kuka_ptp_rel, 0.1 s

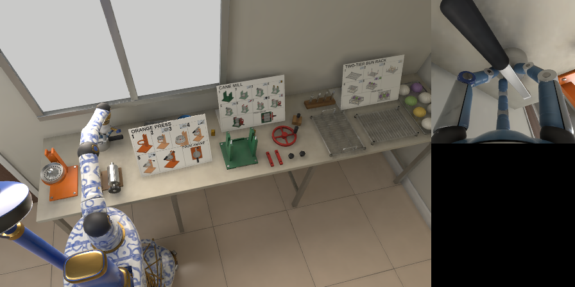R joints -4 73 -30 40 45 77 -138, 703 -2 57, 0 25 -97, -48 85 22, 27, tips 0 -17 147, 26 15 147, -14 8 147. Torso joints 535. Base. Camera -541 -364 1621, 55 -14 -83, -25 -97 0

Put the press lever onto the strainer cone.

GRIP(20.8)
SET_thumb({thumb_x 0.0, thumb_y 1.6, thumb_z 0.0})
SET_middle({middle_x 2.1, middle_y 0.0, middle_z 0.1})
